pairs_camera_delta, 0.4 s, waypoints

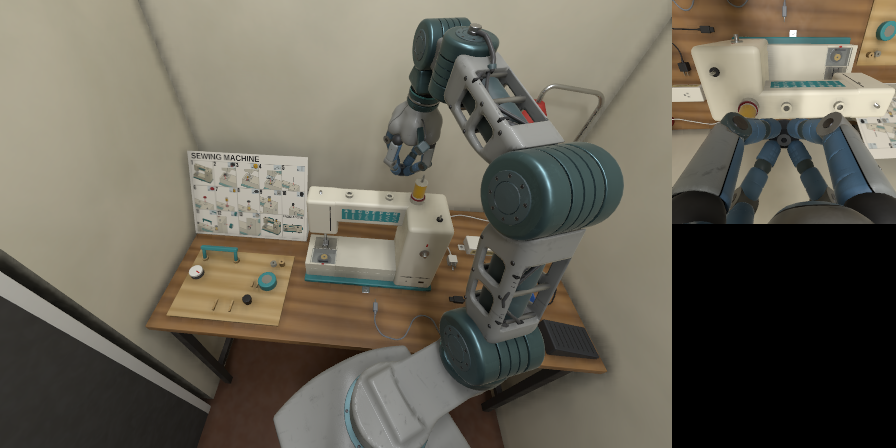R 156 -140 665, -4 55 84, -63 -66 40, 18, tips 0 -18 158, 18 0 158, 0 19 158, -19 0 159. Base. Head -26 47. Camera 1532, 0 -68 -74

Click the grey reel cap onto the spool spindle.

position x=+48 y=-11 z=+8 rotation rx=-7.2 ry=+1.3 rz=-1.3 grip=-15 thumb thumb_x=+0 thumb_y=+8 thumb_z=-4 index index_x=-10 index_y=+0 index_z=-5 middle middle_x=+0 middle_y=-10 middle_z=-5 ring ring_x=+11 ring_y=+0 ring_z=-5 | base forward=+0 left=+0 turn_left=+0.0
